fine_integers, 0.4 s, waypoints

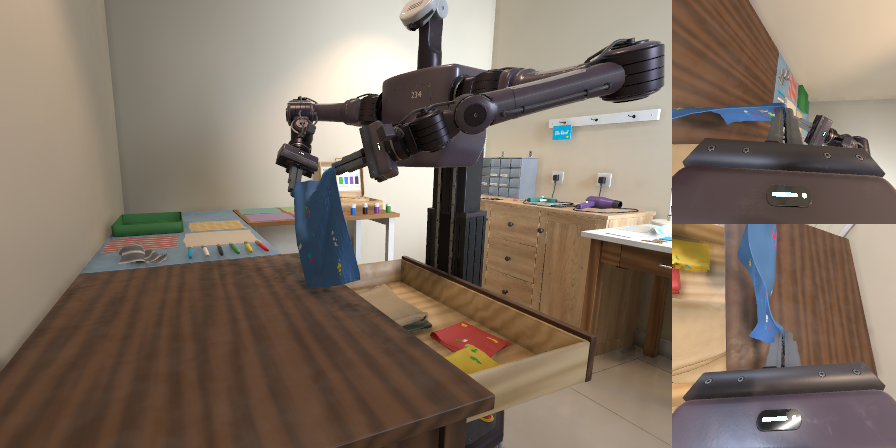R 464 -95 373, 43 51 -74, 90 -21 38, 2. L 477 133 431, 48 -80 -35, -7 -44 90, 2. Base. Camera 954 801 451, -57 -81 -17, -82 58 0
46381,-9531,37260,-21161,-19109,-10813,189,47678,13333,43086,19559,2496,5450,189,0,0,0

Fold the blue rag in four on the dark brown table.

46333,-10470,38381,-21032,-20165,-9737,0,47020,13421,41694,18670,4805,3817,34,-6,18,-1
